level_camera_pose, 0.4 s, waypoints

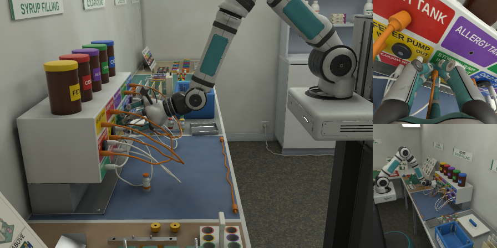R -211 395 1152, -94 34 4, 19 43 88, 9, tips 0 -11 145, 11 -3 145, 7 11 146, -7 11 145, -11 -4 145. Base. Camera 1375, -1 33 94, 100 2 0
R447599538406534504519543588009t500500500i500500500m500500500r500500500l500500500 B500500500

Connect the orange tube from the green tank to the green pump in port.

R443598538406535503519543588018t500522484i469509474m480473473r519473474l532511472
